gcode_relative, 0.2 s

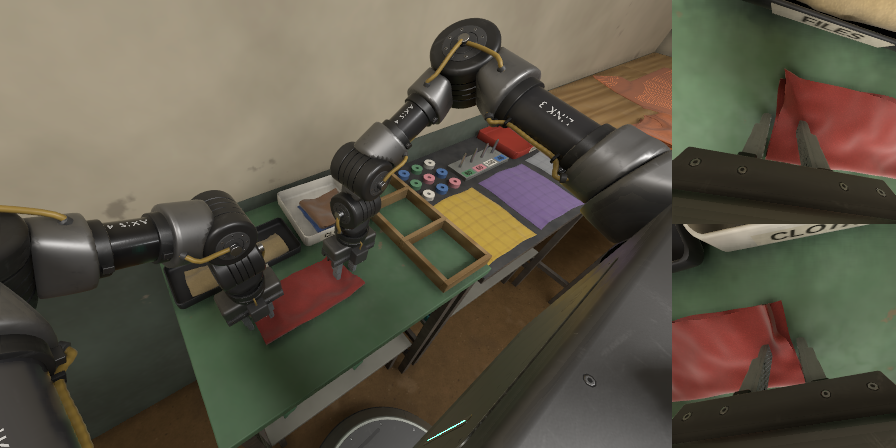R 455 -107 14, 0 4 -100, -3 -100 -4, 34. L 464 112 15, -1 -4 -100, -3 -100 4, 35. Base. Camera 161 175 615, 52 -43 -74, -60 -80 5

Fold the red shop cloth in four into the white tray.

T1 G91 G1 X0.0 Y0.0 Z-2.2
T2 G91 G1 X0.0 Y-0.3 Z-2.7
